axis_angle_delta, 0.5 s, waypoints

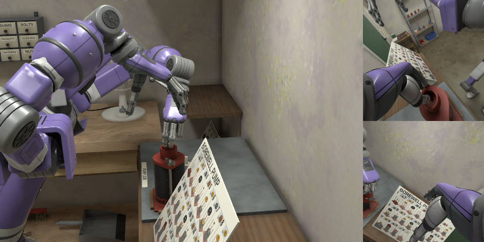R 379 -243 393, 0 0 -100, 100 0 0, 96, tips 15 -12 123, 21 106 124, 4 106 125, -13 107 122. L 420 4 214, -12 6 -99, 9 100 4, 22, tips 15 -28 124, 24 -65 126, 6 -65 125, -10 -40 66. Base. Camera 344 -1233 707, 9 94 -33, 99 -10 -3

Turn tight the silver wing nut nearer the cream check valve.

right position: 0.1 -0.1 0.1
left position: -0.2 3.0 0.0; rotation: 0.02 0.00 1.00 54.4; gripper: 2.3; thumb: 0.1 0.0 0.0; index: 0.0 0.0 0.0; middle: 0.0 -0.1 0.0; ring: 0.0 0.0 0.0
base: 0.0 0.0 0.0
